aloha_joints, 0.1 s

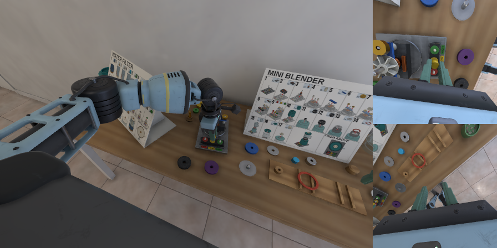R joints 124 65 -90 112 -86 93 77, 463 -336 215, 1 1 -100, -50 -87 -1, 38. L joints 107 21 -91 76 -92 73 144, 576 64 77, 0 -21 -98, -100 1 0, 18. Torso joints 393. Base. Head 22 48. Camera 192 30 555, 62 25 -74, 37 -93 0
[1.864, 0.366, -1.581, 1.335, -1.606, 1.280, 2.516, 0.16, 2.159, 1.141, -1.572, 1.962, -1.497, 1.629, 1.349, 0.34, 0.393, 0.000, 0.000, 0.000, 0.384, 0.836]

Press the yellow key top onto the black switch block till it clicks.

[1.846, 0.358, -1.585, 1.314, -1.613, 1.265, 2.504, 0.00, 2.159, 1.141, -1.572, 1.963, -1.497, 1.630, 1.350, 0.34, 0.393, 0.000, 0.000, 0.000, 0.383, 0.836]
